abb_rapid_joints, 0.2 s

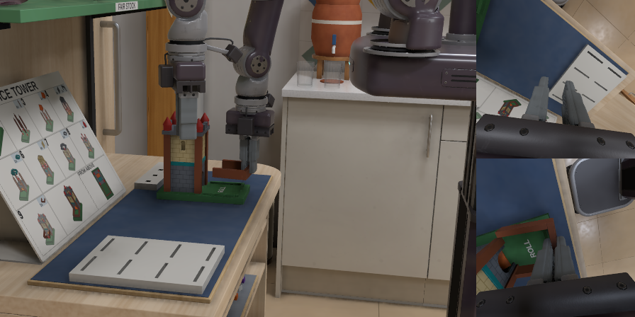R joints -33 35 55 76 -2 14 -50, 354 2 77, 0 -1 -100, -100 8 0, 7. L joints 14 26 30 98 0 26 10, 420 282 209, 0 0 -100, -42 91 0, 23. Torso joints 896. Base. Camera 112 1452 467, 18 -95 -25, -98 -19 2
T_ROB_R: MoveAbsJ [-33.3,35.1,54.8,76.1,-1.9,14.1,-50.2], vmax, fine, tool0;
T_ROB_R: g_MoveTo 6.8;
T_ROB_L: MoveAbsJ [14.4,26.4,29.6,98.3,0.1,25.9,10.4], vmax, fine, tool0;
T_ROB_L: g_MoveTo 23.5;
Set_torso [896.4];
Set_base [0.0,0.0,0.0];

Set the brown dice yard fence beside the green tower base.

T_ROB_R: MoveAbsJ [-33.5,37.8,53.4,73.5,-0.7,15.0,-55.7], vmax, fine, tool0;
T_ROB_R: g_MoveTo 0.0;
